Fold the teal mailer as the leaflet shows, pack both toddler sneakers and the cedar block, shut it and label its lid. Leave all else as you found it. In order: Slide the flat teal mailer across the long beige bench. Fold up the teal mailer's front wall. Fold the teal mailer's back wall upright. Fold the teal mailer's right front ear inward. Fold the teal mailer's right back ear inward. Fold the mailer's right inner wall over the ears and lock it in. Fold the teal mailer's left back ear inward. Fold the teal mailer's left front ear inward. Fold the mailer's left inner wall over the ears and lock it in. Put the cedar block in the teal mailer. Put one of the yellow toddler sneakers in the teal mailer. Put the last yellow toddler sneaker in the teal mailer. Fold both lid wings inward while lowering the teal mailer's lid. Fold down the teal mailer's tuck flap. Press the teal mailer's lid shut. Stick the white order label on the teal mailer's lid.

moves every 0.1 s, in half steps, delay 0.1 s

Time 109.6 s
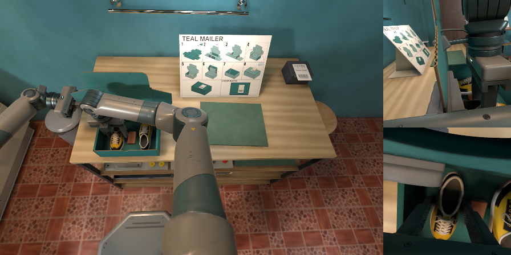C563 R424706340501600500600499504063e504629314 L419671360599514503503495400002e330648277

R502452499
R502410499
R502376499
R502370496e509436528
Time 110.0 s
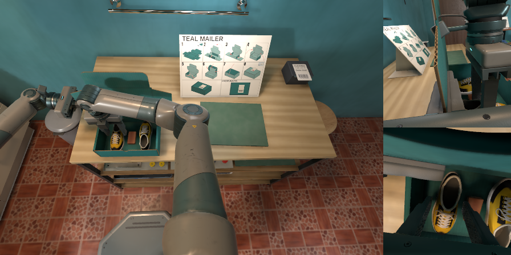C563 R424695340500600500600500504063e505625316 L419671360599514503503495400002e330648277

R503402498
hold
hold
hold
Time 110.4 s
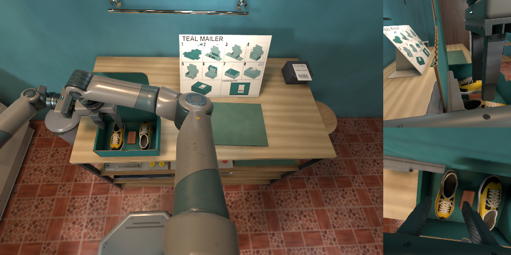C563 R424683340500600500600500504063e506618319 L419671360599514503503495400002e330648277

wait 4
R505498496
R508498497
hold
hold
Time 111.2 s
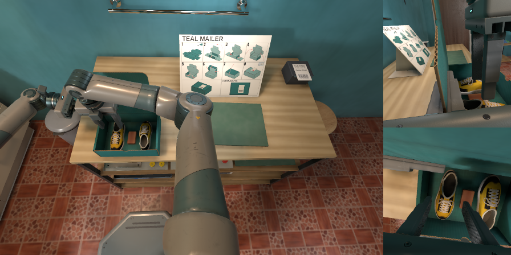C563 R424683340501600500600499504063e506618319 L419671360599514503503495400002e330648277

hold
hold
R523482488492510509500
R546468481484522519500
R566456475476532525500
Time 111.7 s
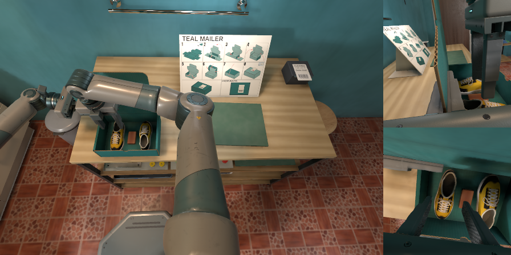C563 R426682339499600498600502501063e511619318 L419671360599514503504495400002e330648277

R574454475476534528500
R577460480473534528500
R578466484473534528495
R583472490473534528500
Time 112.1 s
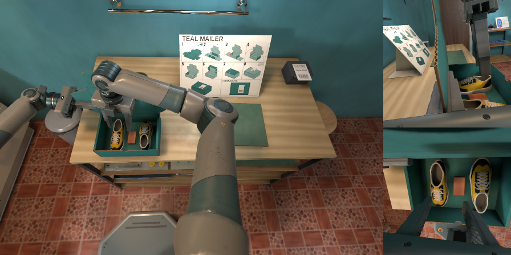C563 R437675336482597487597516481062e530623314 L419671360599514503503495400002e330648277

R588478497473534528500
R588482501473534528500
R590482503473534528497
R590482503473534528500e600512437
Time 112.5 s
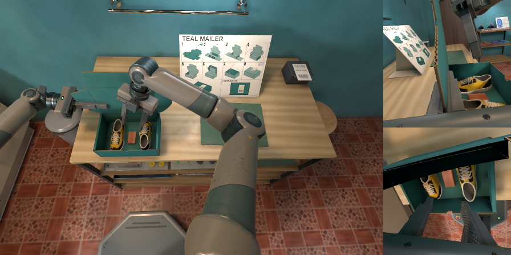C563 R451672336463590478588526460055e549626305 L419671360599514503504495400002e330648277

R590484503476536528500
R590484503475536526500
R588484504475534526496
R588484504473534528500
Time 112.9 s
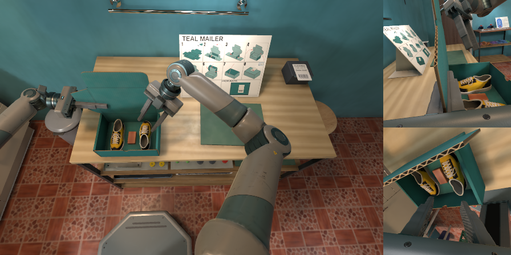C563 R465669337445580475573531440051e564628293 L419671360599514503504495400002e330648277

R588484504474534529500
R588484504474534529500
R586484505474534529497
R578484511475534526500
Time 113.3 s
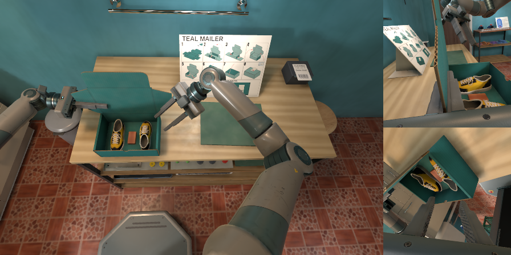C563 R480667338429566476555531422048e576629281 L419671360599514503504495400002e330648277

R572484519475534526496
R559486528475536526500
R547488540473534528500
R534490552474536529500
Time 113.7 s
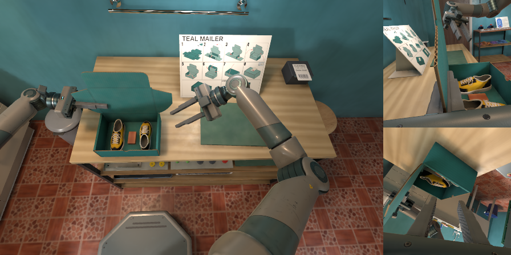C563 R491664341416551483534526410044e581631273 L420671360599514503504495400002e330648277

R521490564474534529500
R510492573476534528500
R501492582475534526496
R496492585475536526500
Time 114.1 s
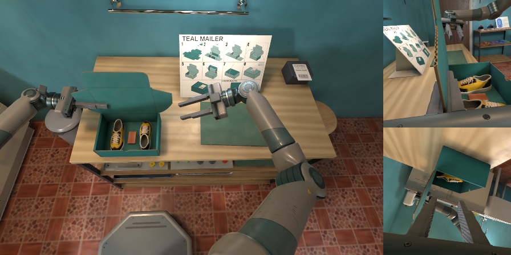C563 R495663352406535494512516402042e578635273 L420671360599514503504495400002e330648277

R495492586475536526500
R495492586475536526500e461526522
R490492583476534525504e461524524
R465494564482522519500e457520530
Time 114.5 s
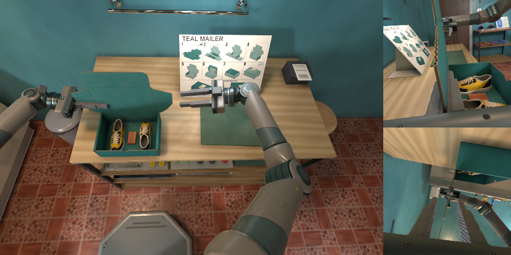C563 R494662368402519511489499401044e572640277 L420671360599514503503495400002e330648277

R435496536491508512514e452518533
R425496504498496504500
R429496476501488502514
R440494450500482500500
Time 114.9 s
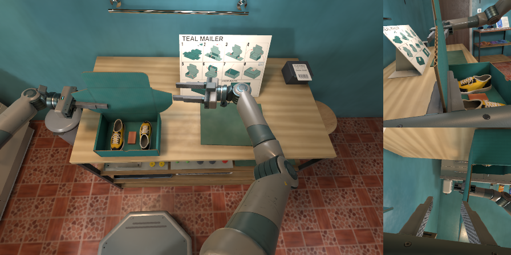C563 R486662372402515512487495401071e566642280 L420671360599514503503495400002e330648277

R438494434500478500504
R429496438500476500500
R414496452501478502500
R408494471501484502500
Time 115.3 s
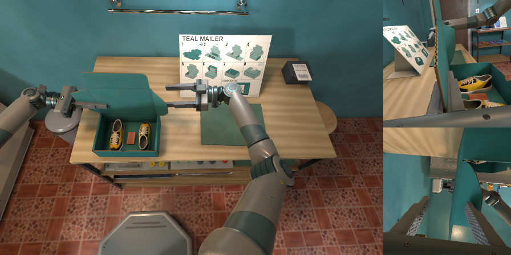C563 R476662363401514501499495400076e563644281 L419671360599514502502495400003e330648277

R409492486501492502492
R418490491
R427488492
R450490493
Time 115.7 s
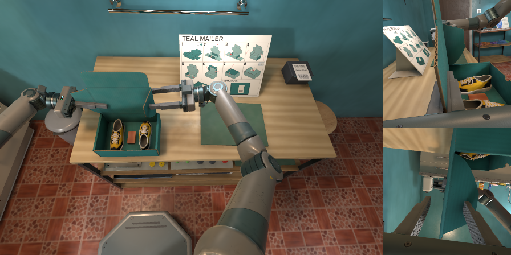C563 R462661361401514495504495400068e557646284 L419671360599514502503495400003e330648277

hold
R490496497
R496498498500500500485
hold
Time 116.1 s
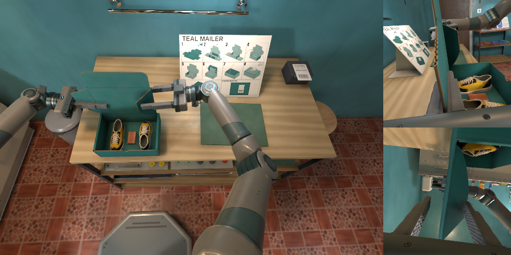C563 R457660361401514495504495400068e556646285 L419671360599514503504495400002e330648277

hold
hold
R502498499500502500460
R502498499500502500460
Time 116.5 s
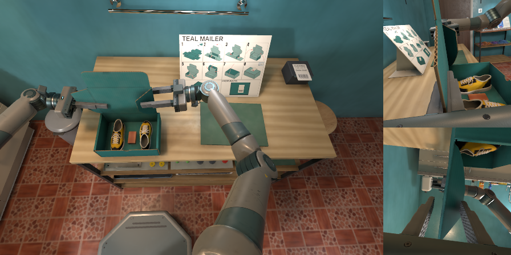C563 R456660360401514495505495400039e556646285 L419671360599514504504495400002e330648276

R502498499500502500477
hold
hold
hold
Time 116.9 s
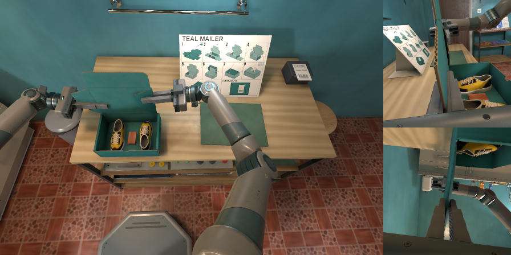C563 R456660360401513495504495400008e556646285 L420671360599514502503495400002e330648277

hold
hold
L499496498500500500518
hold
hold
